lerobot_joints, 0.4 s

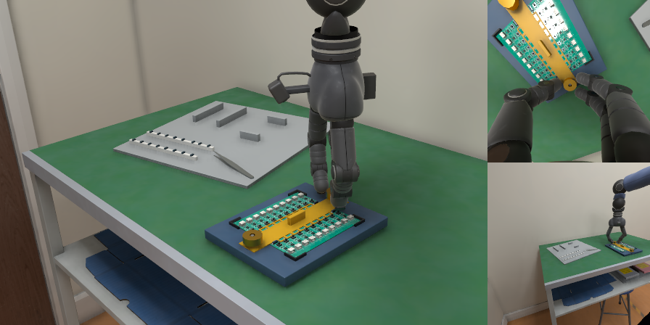R joints 92 37 -106 89 -75 1 78, 835 -254 824, 0 -1 -100, 44 90 -1, 25, tips 0 -24 177, 15 22 178, -15 23 178. Torso joints 688. Camera 390 -819 1189, 43 80 -41, 87 -50 -5
{"j1.pos": 91.6, "j2.pos": 37.0, "j3.pos": -106.0, "j4.pos": 88.6, "j5.pos": -75.2, "j6.pos": 0.9, "j7.pos": 77.9, "grip.pos": 16, "thumb_x.pos": 0.0, "thumb_y.pos": -24.4, "thumb_z.pos": 177.1, "index_x.pos": 15.2, "index_y.pos": 22.3, "index_z.pos": 177.9, "middle_x.pos": -15.2, "middle_y.pos": 23.0, "middle_z.pos": 177.9, "t1.pos": 688.2}

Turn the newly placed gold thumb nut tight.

{"j1.pos": 94.8, "j2.pos": 36.2, "j3.pos": -111.9, "j4.pos": 88.9, "j5.pos": -70.9, "j6.pos": 3.5, "j7.pos": 32.2, "grip.pos": 16, "thumb_x.pos": 0.0, "thumb_y.pos": -24.8, "thumb_z.pos": 177.0, "index_x.pos": 15.2, "index_y.pos": 21.9, "index_z.pos": 177.9, "middle_x.pos": -15.2, "middle_y.pos": 22.7, "middle_z.pos": 177.3, "t1.pos": 691.7}
